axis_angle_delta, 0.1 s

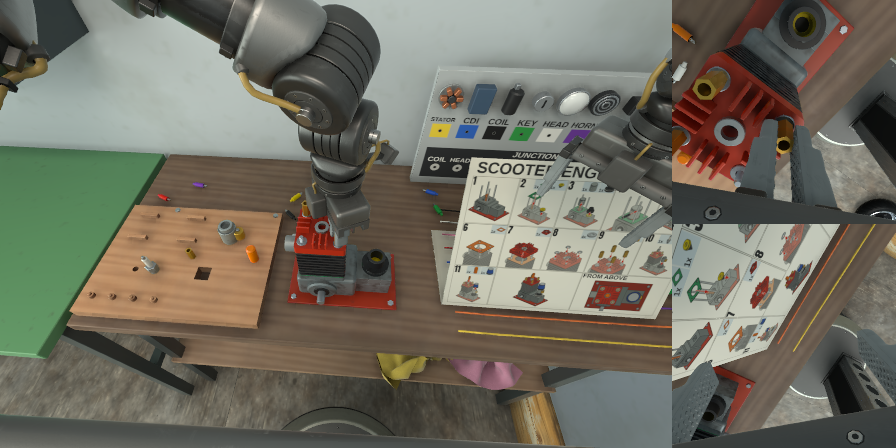R 428 -341 266, 0 0 -100, -76 -65 0, 110. L 427 13 186, 0 0 -100, -91 -41 0, 12. Base. Camera 125 4 607, 61 3 -79, 5 -100 0

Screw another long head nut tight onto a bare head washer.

right position: 0.0 0.0 0.0; rotation: 0.05 -1.00 0.02 0.1
left position: 0.0 0.1 0.0; rotation: 0.00 0.00 -1.00 29.5; gripper: 0.0
base: 0.0 0.0 0.0
